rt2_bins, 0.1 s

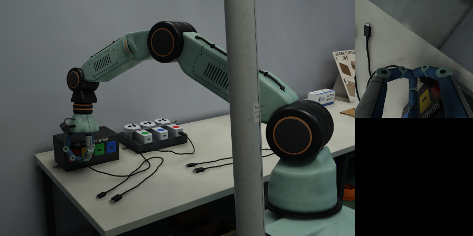R 545 274 49, -15 14 -98, 99 7 -14, 0, tips 0 -6 133, 7 1 133, -6 2 133. Base. Camera -528 681 525, 78 -56 -29, -58 -82 1

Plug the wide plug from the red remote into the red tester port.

0 128 129 128 128 128 123 198 128 128 128 128 128 128 128 128 128 128 128 128
